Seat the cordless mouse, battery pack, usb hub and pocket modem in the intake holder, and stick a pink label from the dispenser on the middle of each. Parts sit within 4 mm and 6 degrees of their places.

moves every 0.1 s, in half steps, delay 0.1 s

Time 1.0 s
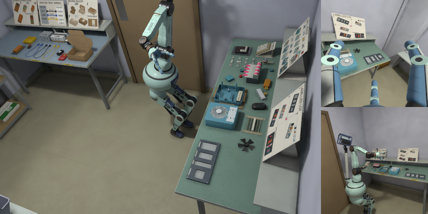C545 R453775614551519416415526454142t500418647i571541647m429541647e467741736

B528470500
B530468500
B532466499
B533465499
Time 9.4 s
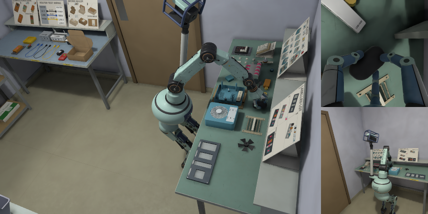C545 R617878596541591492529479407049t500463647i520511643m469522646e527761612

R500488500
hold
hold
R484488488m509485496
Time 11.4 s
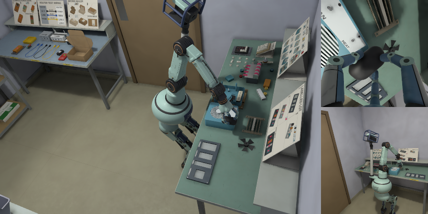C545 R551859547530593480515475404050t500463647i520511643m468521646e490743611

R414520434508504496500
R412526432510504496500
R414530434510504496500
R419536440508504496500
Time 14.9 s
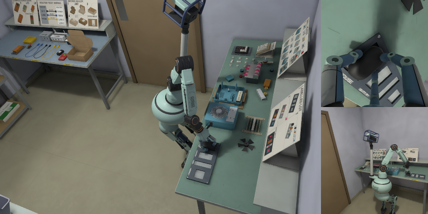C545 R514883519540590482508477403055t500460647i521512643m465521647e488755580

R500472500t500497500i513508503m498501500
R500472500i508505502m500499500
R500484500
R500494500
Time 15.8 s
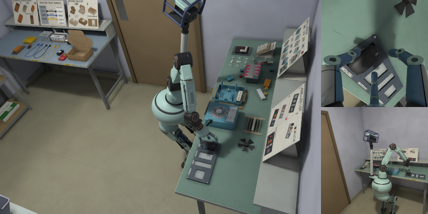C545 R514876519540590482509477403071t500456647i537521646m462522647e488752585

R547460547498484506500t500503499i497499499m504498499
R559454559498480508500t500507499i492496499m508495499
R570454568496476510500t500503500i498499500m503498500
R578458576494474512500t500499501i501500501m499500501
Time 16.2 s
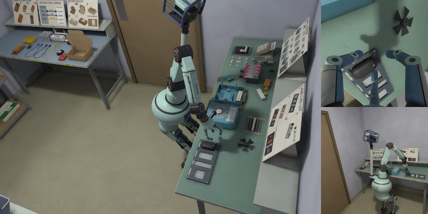C545 R525867530537592485522475406058t500463646i531518646m468518646e489747596

R582466580492472514500
R582472578492472514500t500498500
R582480578490472512500i501501500m499501500
R584484582490470510500
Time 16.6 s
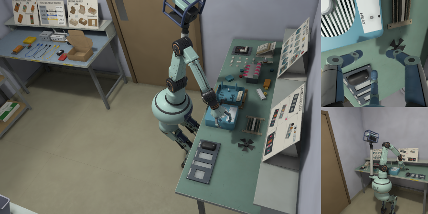C545 R545860549530594485546472416062t500461647i534519647m466519647e489742612

R584490582490470508500
R584494582492472506500
R586498582492470502500
R586502584494470500500
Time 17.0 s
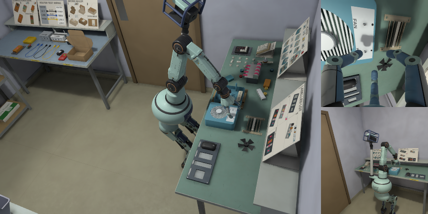C545 R563859568529594484565468431063t500461647i534520647m466520647e490742615

R584506584498470498500
R586508584500468496500
R586510584502466496500
R586512582506466494500
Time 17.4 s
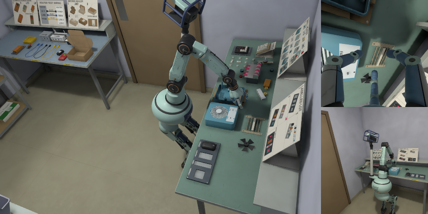C545 R582860586533594489579466448063t500461647i534520647m466520647e498745615

R586514582510468494500
R584516580514468496500
R584518580516466498500
R586520580518466498500
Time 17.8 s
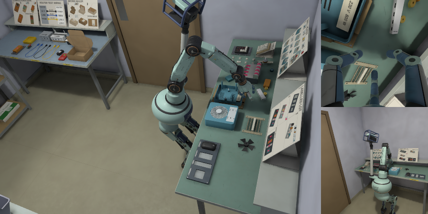C545 R598862602536593503587468463063t500461647i534520647m466520647e507748614

R586522578520468500500
R588524578520468502500
R588524578518470504500
R586524578518470504500
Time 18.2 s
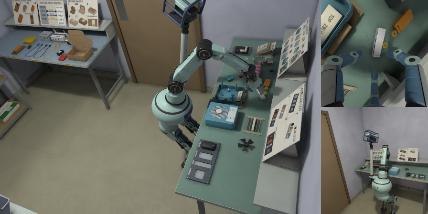C545 R616867621531592523595473482063t500461647i534520647m466520647e523758614

R580524574516472502500
R574524566514476502500
R561520553510482502500
R545516541506488500500
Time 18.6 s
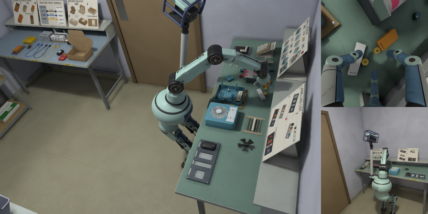C545 R632872637521591536598478498063t500461647i534520647m466520647e540773617

R524508521504494498500
R508502506
hold
hold
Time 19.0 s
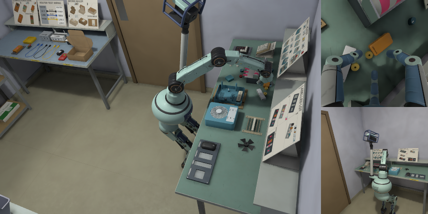C545 R637873641520590539598478501063t500461647i534520647m466520647e545780619

R508506514t500501500m501499500
R515512532t500504499i495497499m505497499
R523518549500498500500t500503500i498498500m503498500
R527522555t500504499i495497499m505497499
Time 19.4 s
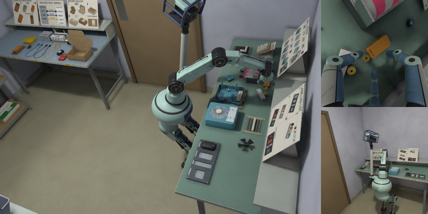C545 R639875645520590539597478501058t500463646i532519646m468518647e546782621

R525528553t500500501i500500501m499500500
R521532545m499501500
R515534530t500499500
R510532520t500506500i495497500m505497500
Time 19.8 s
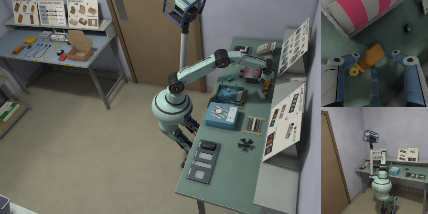C545 R644881656519590539598478502057t500464647i531518647m469518646e551790626

R506526510t500513499i489494499m510494500
R504518506t500512500m510494500
R502508502t500501499i498499499m502498499
Rt500502498i497498498m506492497
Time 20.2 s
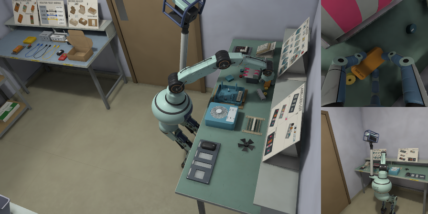C545 R645885658520590539597478502043t500471647i522513646m473519648e553794628

Rt500506496i493496496m510488494
Rm509488495
Rt500511497i493496497m510487495
R500500500m509487496
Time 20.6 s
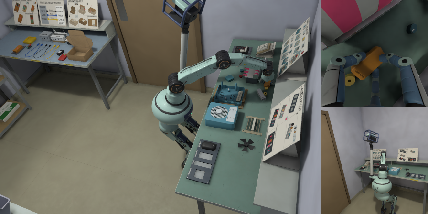C545 R645886658520590539597478502038t500469646i517510643m475518646e553794628

R500496500
R500482500
R500466500
R500454500
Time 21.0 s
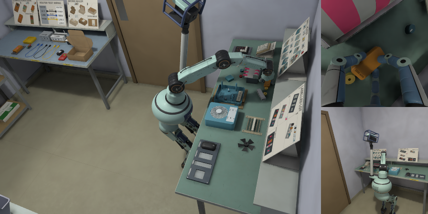C545 R645883658520590540597478502036t500470646i514508642m475518646e553793628

R500452500
R500468500t500510497m509486495
hold
hold
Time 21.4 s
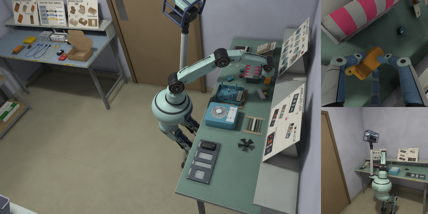C545 R645875658520590539597478502036t500470646i514508642m474518646e551789628

hold
R482496482500504500500
R463492461498510500500
R445486441496518500500m509486496
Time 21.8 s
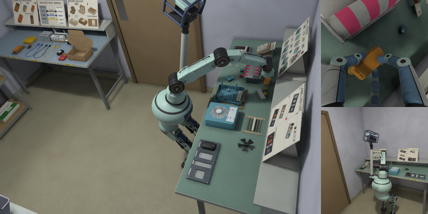C545 R641875654521590538597477499036t500469646i514508642m474518646e548784626

R434482428492524498500
R424478416490526498500
R418476412490528498500
R418476410490530500500
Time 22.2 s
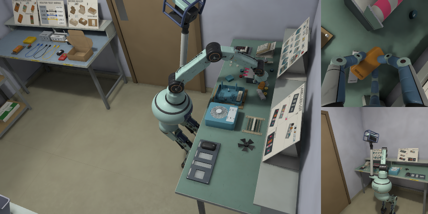C545 R626871636530591528595475481036t500469646i514508642m473517647e534766619

R418476410488530500500
R416474410488530500500
R416474410490530502500
R418476410492530502500
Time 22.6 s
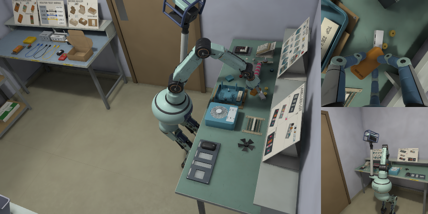C545 R610866619536592516589472465036t500469646i514508642m473517647e521756616

R418476406492530504500
R418476408492530506500m509486495
R416478408494530506500
R418480406496528504500
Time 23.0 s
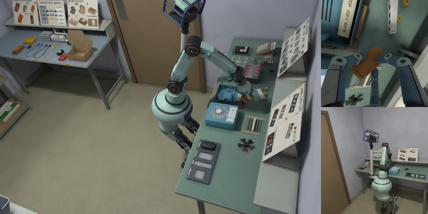C545 R592861599536593503580471447036t500469647i514508642m473517647e506748614

R418482404498528506500
R416482404500530506500
R418484406500530504500
R418488406502528504500
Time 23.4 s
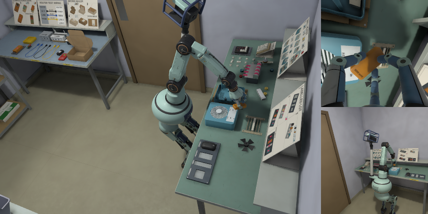C545 R574857578534594495567472431036t500469647i514508642m473517647e494744614

R416490404504526504500
R416492402506526502500
R416496402506528500500
R416500402506528498500
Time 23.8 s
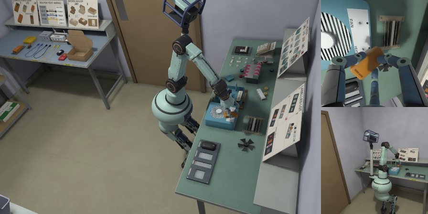C545 R556855557532595493552476418036t500469647i514508642m473517647e489742613

R418504404508526498500
R416510402508526498500
R418516404508524498500
R416522404508524496500
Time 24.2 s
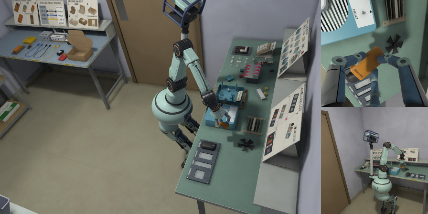C545 R538857537532594492535481408036t500469647i514508642m473517647e490744606

R418528406506524496500
R420538408506522496500
R424546412504520498500
R428552416504520498500
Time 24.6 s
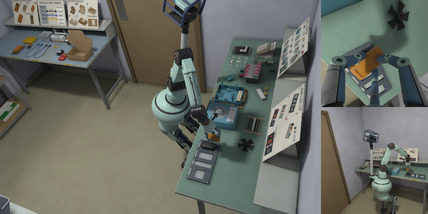C545 R520864517534594493518486403036t500469647i514508642m473517647e489749591

R438554426502518498500
R449550443502512500500
R463540459500508500500
R481520478498506500500
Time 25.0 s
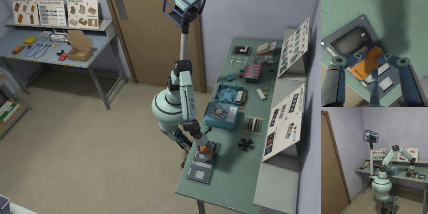C545 R507875502535593492508488401036t500469647i514508642m473517647e486758575

R494506492
hold
hold
hold
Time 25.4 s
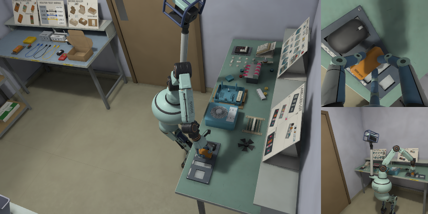C545 R506877500534593490505487401036t500469647i514508642m473517647e485760572

R502512502500498502500
R502522502500496502500
R502524502
R500520500
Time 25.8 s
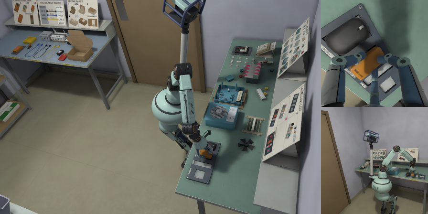C545 R506880501534594491507487401036t500469647i514508642m473517647e485761571

R500514498
R502508496
R502504496
R502502496498500500500
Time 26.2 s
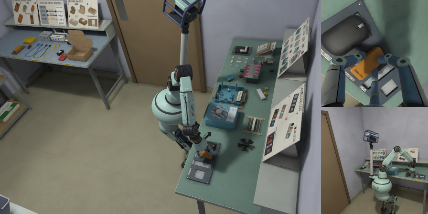C545 R506883500534594491507487401036t500469647i514508642m473516647e486763569

R502502498494500498500
R500504500490498496500
R500506502488500494500
R500506504488500494500
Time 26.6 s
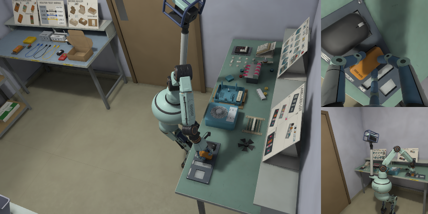C545 R506883500536592485508481402037t500468647i514508642m473516647e485762569

R498504506490500496500
R500504504494500498500
R500504502
hold
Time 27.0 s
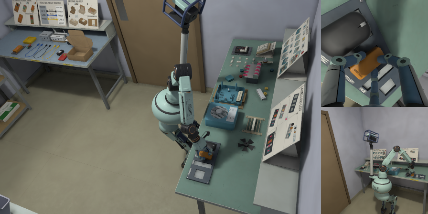C545 R506884501538591481507477403037t500469647i514508642m473516647e485761570

hold
Rt500508498m508491497
R502498500t500503499m503496499
R502496500t500499500i501501500m499500500
R500494500t500497500i503502500m497501500
R500490500t500495500i505503501m496502500
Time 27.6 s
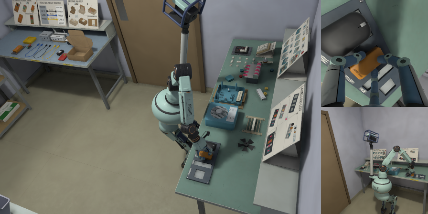C545 R506884501538591481507477403038t500467647i514508642m472517647e485761570

R500486500t500492499i514508503m494504499
R500482500t500496500i515508504m497502500
R500482500t500499500i513507503
R500488500
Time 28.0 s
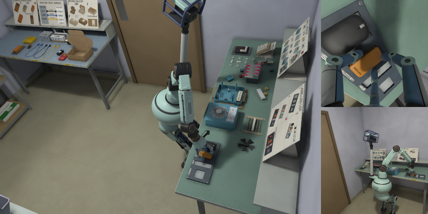C545 R506880501538590481507477403058t500460647i527516645m466520647e485759572

Ri504502501
hold
hold
R514486516500494500500t500505500i496498501m505497500
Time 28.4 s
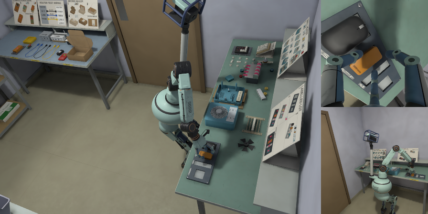C545 R506879501538590481507477403061t500461647i532519646m466519647e485759573

R531468533498484502500i496498500
R547456551496476506500t500505500i496498500m505497500
R560450565496470508500i497498499m503498499
R570452576496466510500t500506499i493496498m507496498
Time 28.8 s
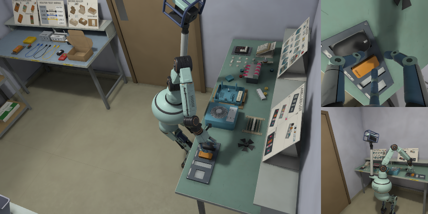C545 R513872509538591484521475405051t500467647i529517647m471517647e487755580

R574456584492462512500t500502499i497499499m503498499
R578464586490460514500t500506498i494497498m507496498
R580470588490458514500t500498501i502501501m497501501
R580476588488458514500t500498501
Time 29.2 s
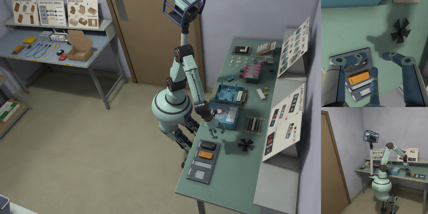C545 R530863528533594487549472417039t500472645i523514645m477513645e490747596

R582482590486458514500
R582488590486460510500i502501501
R584490590488458508500
R582494590490458506500
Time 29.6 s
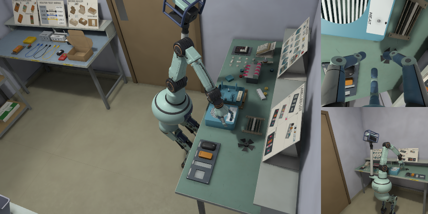C545 R547860547528595486574469440046t500469646i527515646m473515646e491744609

R582498590492456504500
R582500590496456502500
R582502590500456500500
R582506588504456498500
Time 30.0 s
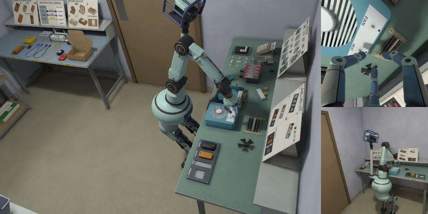C545 R565859567529595490590470469047t500469646i527516647m473515646e492743613

R584508588508456498500
R584510588514456498500
R584512588518454500500
R582514584520456502500
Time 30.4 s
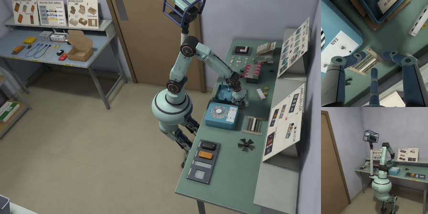C545 R583861587529595505596471498047t500469646i527516647m473515646e500746612

R582516584522456505500
R584518584524456507500
R584518584524458509500
R582520584524460511500
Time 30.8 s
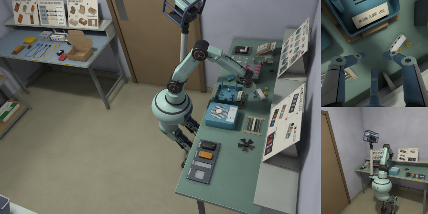C545 R603865609517594530592474529047t500469646i527516647m473515646e522758609

R580522582522460511500
R578522578520464510500
R572522574516468508500
R559518559510476504500
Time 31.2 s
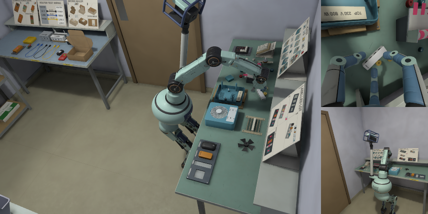C545 R617869625500590543585477548047t500469646i527516647m473515646e537772611

R543514545508484502500
R521506525504492500500
R508504508502498500500
hold
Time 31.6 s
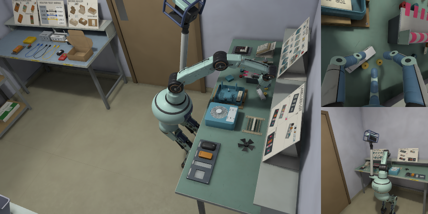C545 R624871633493588546580477556047t500469646i527516647m473515646e547785614

hold
R498514502
R496532506t500503499i495497499m505498499
R496544510t500503500i498499500m503499500
